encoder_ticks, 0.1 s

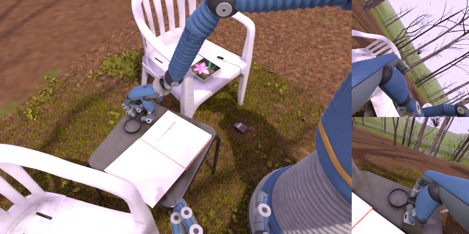R joints 85 22 -6 67 -14 24 42, 750 -587 456, 20 19 -96, 76 -65 3, 15, tips 30 46 176, 32 104 179, 11 70 120, -18 65 107. L joints 95 46 40 106 82 -50 -93, 614 67 907, -12 -99 6, -99 12 -3, 154, tips 26 17 196, 37 -167 199, 7 -168 200, -22 -169 194. Torso joints 170. Camera 761 246 1483, -15 -61 -78, -97 24 0
3017,2297,1983,2809,1890,2321,2530,15,30,46,176,32,104,179,11,70,120,-18,65,107,3125,2577,2502,3259,2984,1481,988,154,26,17,196,37,-167,199,7,-168,200,-22,-169,194,170

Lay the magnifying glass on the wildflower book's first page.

3012,2294,1981,2806,1897,2325,2529,15,30,46,176,32,104,179,11,70,120,-18,65,107,3124,2576,2502,3259,2983,1480,989,154,26,17,196,37,-167,199,7,-168,200,-22,-169,194,170
